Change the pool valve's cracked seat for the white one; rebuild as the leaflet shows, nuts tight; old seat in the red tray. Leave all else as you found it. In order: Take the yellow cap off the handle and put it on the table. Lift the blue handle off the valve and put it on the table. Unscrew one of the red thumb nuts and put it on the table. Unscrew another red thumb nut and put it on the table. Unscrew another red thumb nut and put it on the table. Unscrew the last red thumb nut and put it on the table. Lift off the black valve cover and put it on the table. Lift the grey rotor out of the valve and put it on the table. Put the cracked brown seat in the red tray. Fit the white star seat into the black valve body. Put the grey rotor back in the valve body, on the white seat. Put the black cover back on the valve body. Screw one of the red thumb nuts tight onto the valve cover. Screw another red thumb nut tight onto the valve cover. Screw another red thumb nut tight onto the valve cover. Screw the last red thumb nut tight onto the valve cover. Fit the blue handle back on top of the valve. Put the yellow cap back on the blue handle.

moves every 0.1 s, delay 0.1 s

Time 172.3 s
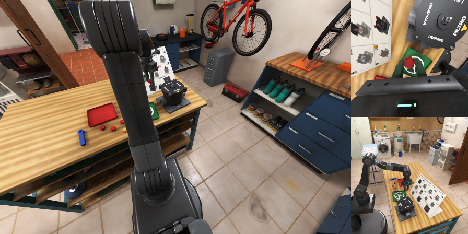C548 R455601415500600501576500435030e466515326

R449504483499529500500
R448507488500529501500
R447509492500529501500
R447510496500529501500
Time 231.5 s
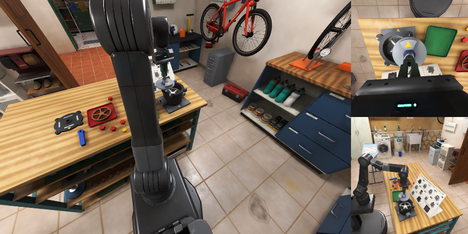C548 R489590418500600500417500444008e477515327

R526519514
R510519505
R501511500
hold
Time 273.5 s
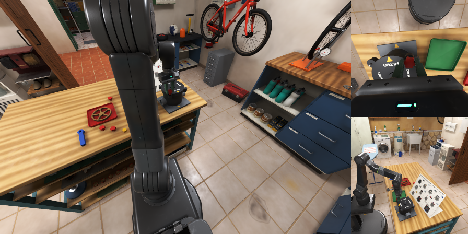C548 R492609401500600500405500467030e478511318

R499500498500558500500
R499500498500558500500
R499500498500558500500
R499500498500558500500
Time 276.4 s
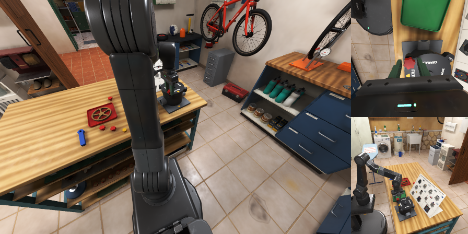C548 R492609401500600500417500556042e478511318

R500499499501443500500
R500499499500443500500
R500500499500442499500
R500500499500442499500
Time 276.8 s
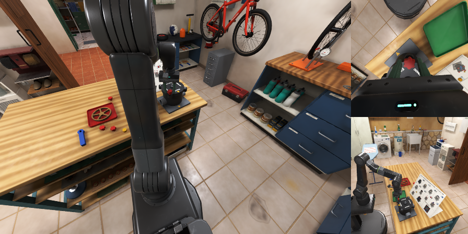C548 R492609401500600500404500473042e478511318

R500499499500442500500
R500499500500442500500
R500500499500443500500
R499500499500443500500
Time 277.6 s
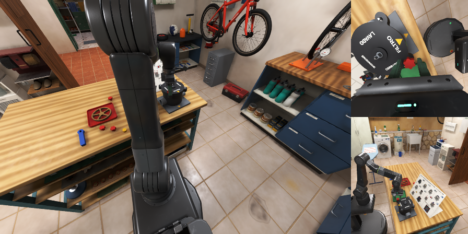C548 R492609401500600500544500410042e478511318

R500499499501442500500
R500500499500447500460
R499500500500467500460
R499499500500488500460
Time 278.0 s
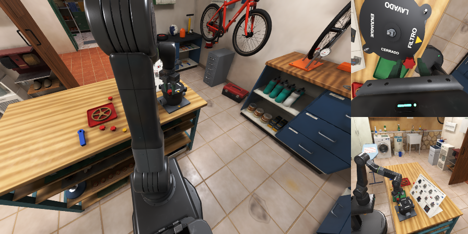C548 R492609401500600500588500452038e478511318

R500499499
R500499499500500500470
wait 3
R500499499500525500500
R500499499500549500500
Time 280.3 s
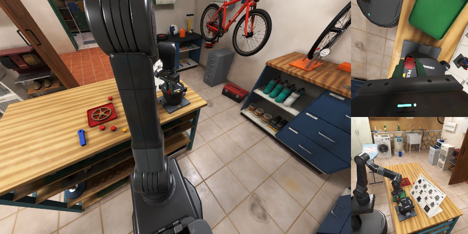C548 R492609401500600500444500583030e478511318

R500500500500558500500
R500500500500558500500
R500500499500558500500
R500500499500557500500
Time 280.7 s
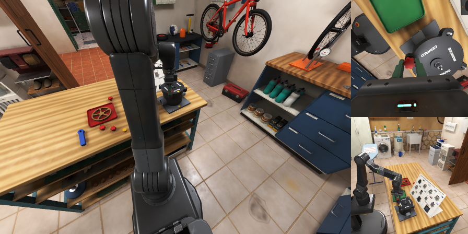C548 R492609401500600500528500596030e478511318

R500500499500557500500
R500500499500554500512
R500500499500534500500
R500500499500512500500
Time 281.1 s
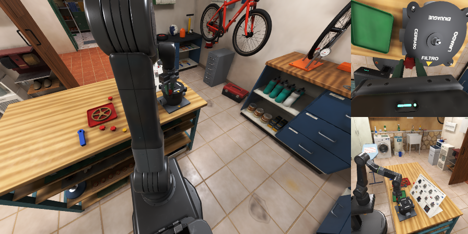C548 R492609401500600500584500554030e478511318

hold
hold
hold
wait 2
R500499499500476500500
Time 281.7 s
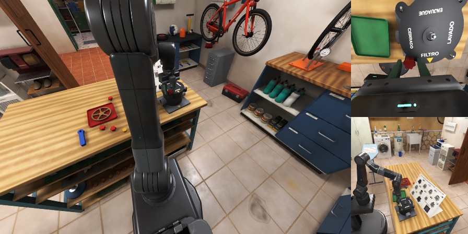C548 R492609401500600500585500553042e478511318

R500499499500452500500
R500499499500443500500
R500499499500442500500
R500499499500442500500
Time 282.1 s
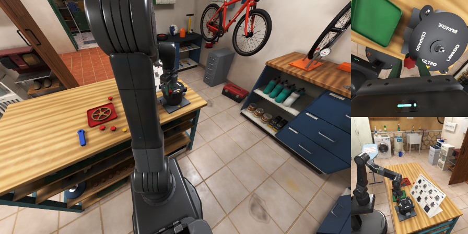C548 R492609401500600500533500594042e478511318

R499499499500442500500
R499499499500442500500
R500500499500443500500
R500500499500443500500
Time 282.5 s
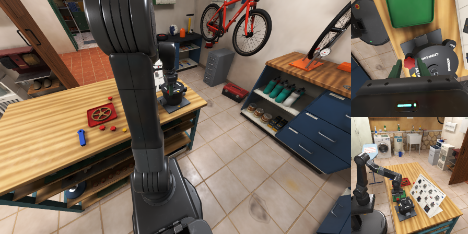C548 R492609401500600500449500586042e478511318

R500499499500442500500
R500499499500442500500
R500499499500442500500
R500500499500442500500
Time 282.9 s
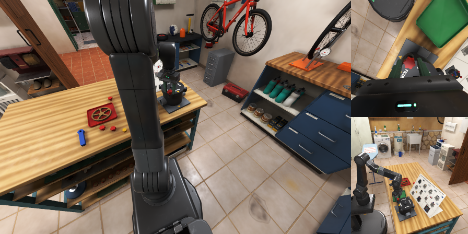C548 R492609401500600500401500516042e478511318

R500499499500442500500
R500499500500443499500
R499499500500443499500
R499500499500442500500
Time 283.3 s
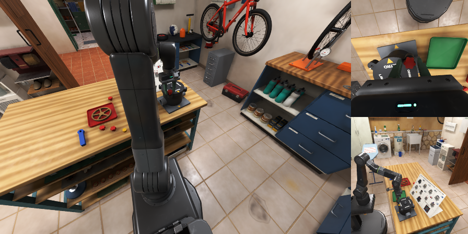C548 R492609401500600500432500427042e478511318

R500499499500442500500
R500499499500442500500
R500499499500442500500
R500499499500443500500
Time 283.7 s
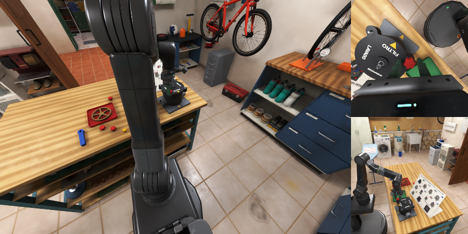C548 R492609401500600500502500400042e478511318

R500499499501443500500
R499499499501442500500
R500500499500446500460
R500500499500466500460
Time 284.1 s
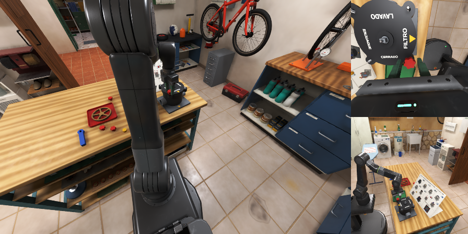C548 R492609401500600500577500436042e478511318

R500500499500488500460
hold
R500499499500500500490
R500499499500500500490
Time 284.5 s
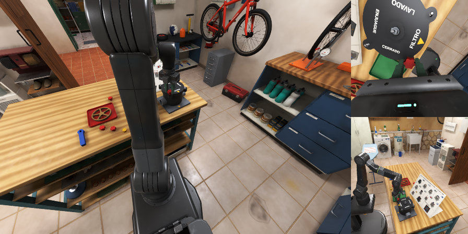C548 R492609401500600500588500453030e478511318

R500499499500501500490
hold
R500499499500500500500
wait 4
R500499499500522500500
R500499499500545500500
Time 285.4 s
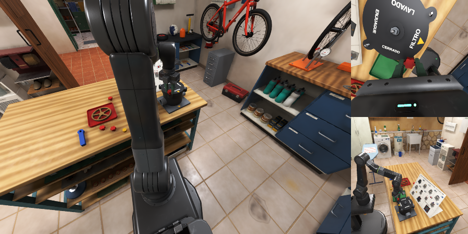C548 R492609401500600500581500442030e478511318

R499499499500553500500
R499499499500553500500
R499499499500553500500
R499499499500553500500
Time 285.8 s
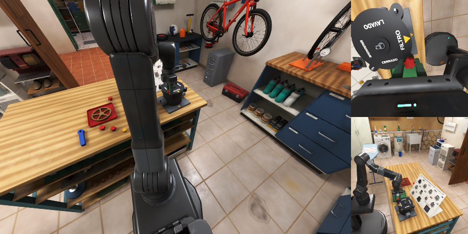C548 R492609401500600500524500403030e478511318

R499499499500553500500
R499499499500554500500
R499499500500554500500
R499499500500553500500
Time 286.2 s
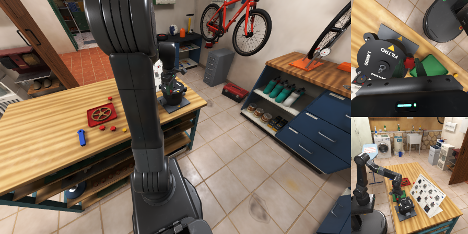C548 R492609401500600500447500415030e478511318

R500499500500553500500
R500499500500553500500
R500499500500554500500
R500499500500554500500
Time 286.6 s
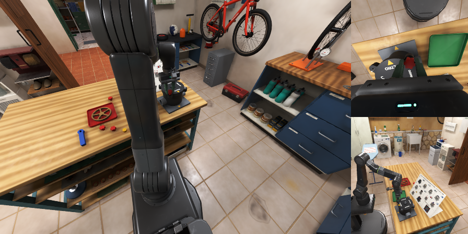C548 R492609401500600500402500479030e478511318

R500499500500553500500
R500500500500553500500
R500500500500554500500
R500500500500554500500
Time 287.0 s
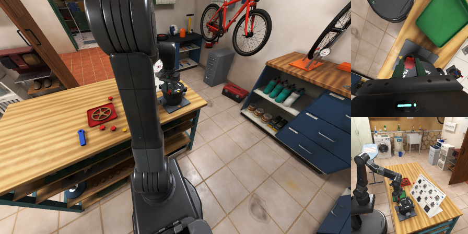C548 R492609401500600500424500565030e478511318

R500500500500553500500
R500500500500553500500
R500500500500553500500
R500500500500553500500
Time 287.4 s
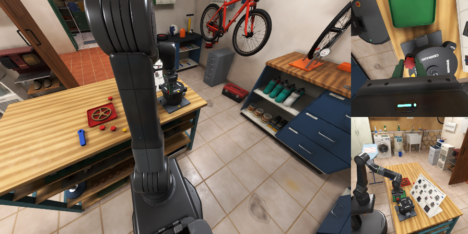C548 R492609401500600500484500599030e478511318

R500500499500554500500
R500500499500551500500
R500500499500532500500
R500500499500512500500
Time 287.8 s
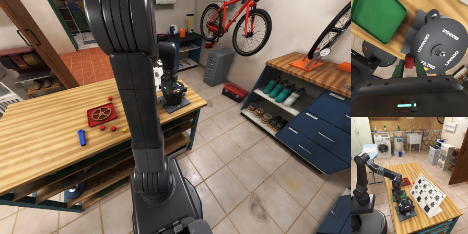C548 R492609401500600500554500584030e478511318

hold
R500499499500499500500
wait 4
R500499499500499500514
hold
hold
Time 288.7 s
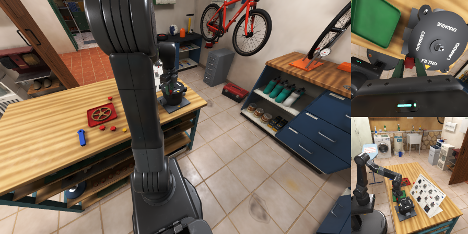C548 R492609401500600500556500583030e478511318

hold
R500500499500500500500
hold
hold
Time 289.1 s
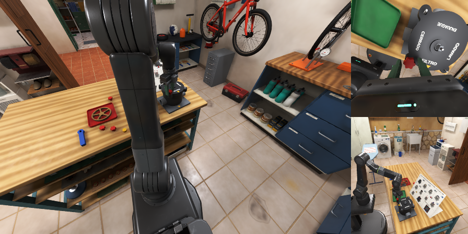C548 R492609401500600500556500583044e478511318

R499499499
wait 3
R498488498500497500500
R494478496500491500500
R480481488501479500500
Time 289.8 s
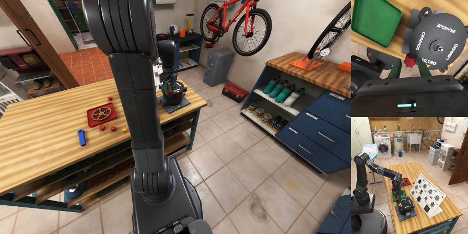C548 R491605400500600500551500586044e478511316

R465492480500467500500
R459501476500462500500
R459506477500461500500
R459509477500461500500
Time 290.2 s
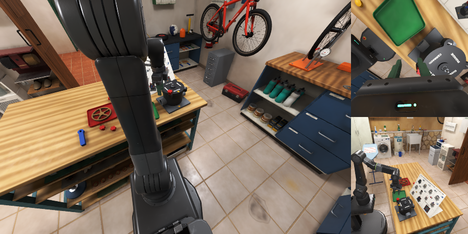C548 R472605391500600501492499600044e475508307

R459511477500461500500
R459511477500461500500
R460512477499461500500
R460513478499461501500
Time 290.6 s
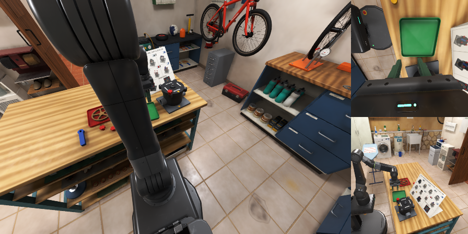C548 R456609382501600500443500582044e472508301

R460514478500462501500
R460514478500462501500
R461515478500461500500
R461516478500461500500
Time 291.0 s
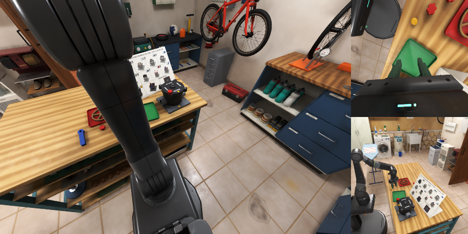C548 R439616373501600501407500536044e469508300

R461516479500461501500
R462517479499462501500
R462518479499462500500
R462519479500461500500
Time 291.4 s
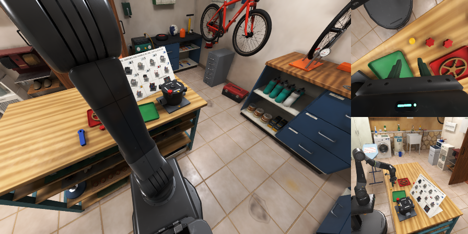C548 R420624362501600500404501471044e462509302

R463520480500462500500
R469521483500466501500
R477520487499472501500
R488512493499484500500
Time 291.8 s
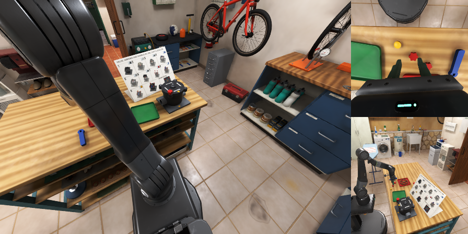C548 R409632356501600500426501433044e453511304

hold
R501499500500500501500
R501499500
R501502500
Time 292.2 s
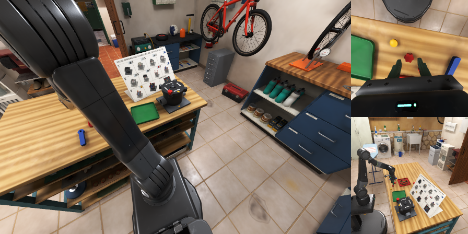C548 R407633356500600500429500430044e452512304

R501512501
R501522502500501500500
R501523501
R501517500
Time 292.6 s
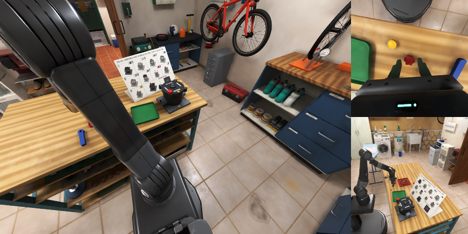C548 R408641356500600500428500431044e447514308

R501508500
R501502500
hold
R501500499500500500460
R501499499500500500460
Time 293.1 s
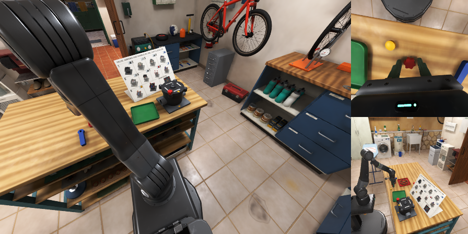C548 R408643356500600500428500431044e446514309

R500499500500500500460
hold
R501500500500500500460
R501500499500500501490
R501500499500500501490
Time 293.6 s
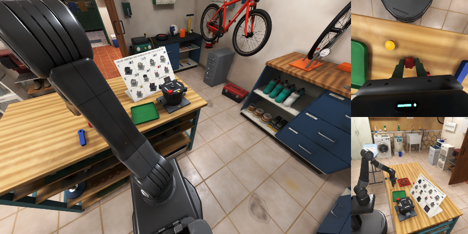C548 R408643356500600500428500431030e446514309

R501500500500500500490
hold
hold
hold
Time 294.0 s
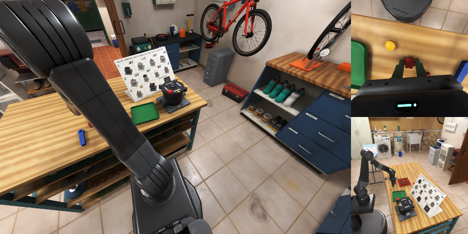C548 R408643356500600500428500431030e446514309

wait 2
R504487503500497500500
R510474508500492500500
R520468517501486500500
R529470527501481500500
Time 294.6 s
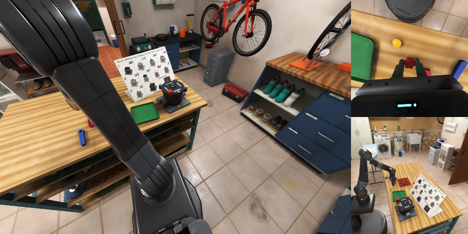C548 R412634360500600500437500423030e453512307

R535473532500479500500
R536475533500478499500
R537476534500478499500
R537478534500478499500
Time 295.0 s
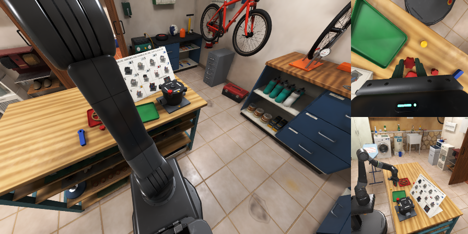C548 R429622376499600500469499405030e461510308

R538480535501478500500
R538480535501478500500
R538481535500478499500
R537482535500478499500
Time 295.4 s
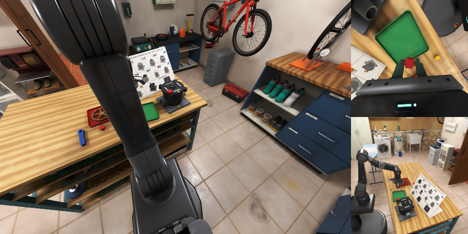C548 R445613392499600499502499400030e466510312

R538482535501478499500
R539482535501478499500
R538484535500478500500
R538485535500478500500
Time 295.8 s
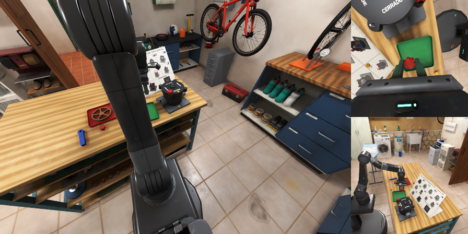C548 R460607405499600500531500405030e469513320

R538485535501478499500
R538486535501478499500
R539487536501478500500
R539489536500479500500
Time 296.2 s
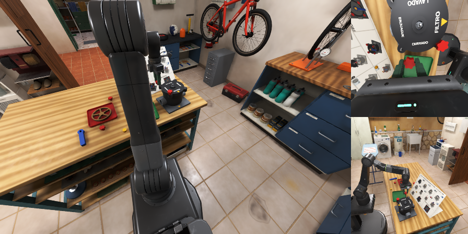C548 R477601421500600500560500420030e473517332

R539491536500479500500
R539494535501478500500
R538500534501478500500
R535507531501480499500
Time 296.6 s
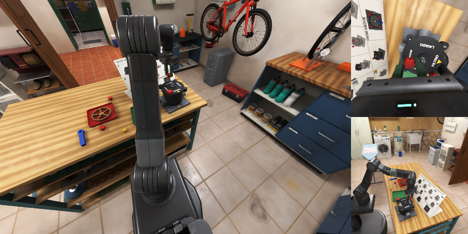C548 R494599437499600500583501444030e479526346

R522515520501486499500
R508517507501492500500
R500510500
hold
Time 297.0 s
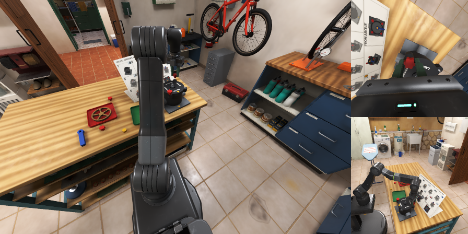C548 R500605442500600500590501457030e481530352

hold
R499501499
R499502499
R499503498
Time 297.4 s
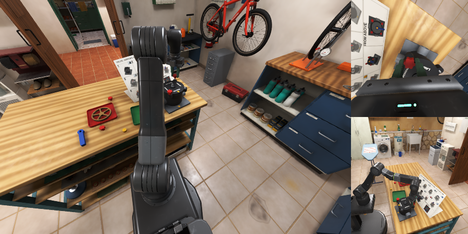C548 R500606442500600500590501456030e481530353

R498504498
R499505498
R499506499
R500504499
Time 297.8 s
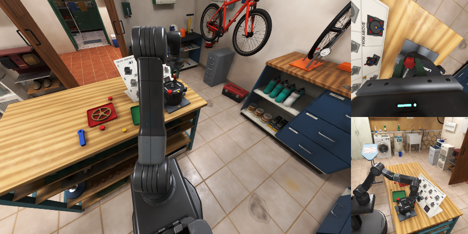C548 R500608442499600500590501456030e481531353

hold
R500500498500500500500
hold
R500500498500504500500
R500500498500525500500
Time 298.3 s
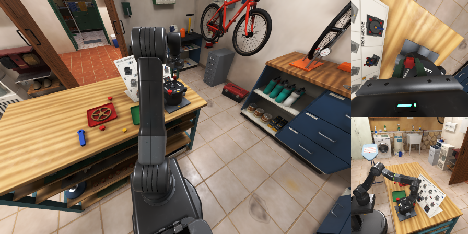C548 R500608442500600500590501456030e481531353

R500501498500547500500
R500501498500557500500
R500501499500559500500
R500501499500559500500
